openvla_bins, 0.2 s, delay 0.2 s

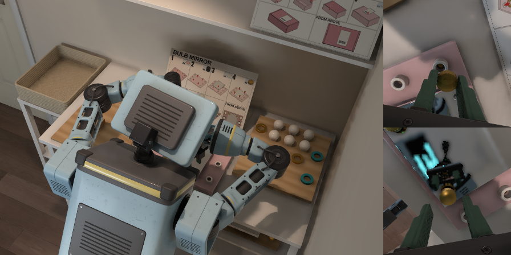R 9 147 1725, -1 67 74, 74 -49 46, 43. L -82 -43 1906, -2 67 74, 89 -33 32, 27. Base. Camera 1470, 2 -68 -74

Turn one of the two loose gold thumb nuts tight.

128 128 128 128 128 128 100 139 138 128 128 116 115 1 128 128 128
